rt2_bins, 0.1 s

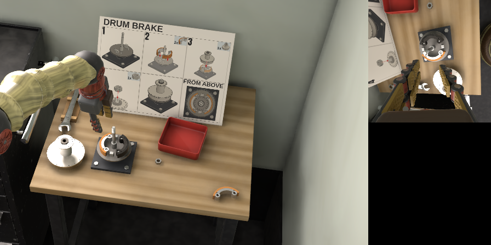R 566 83 187, 26 7 -96, -93 -25 -27, 40. Base. Camera -323 -588 1447, 60 28 -75, 49 -87 7

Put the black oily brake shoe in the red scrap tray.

0 133 122 131 133 135 97 192 128 128 128
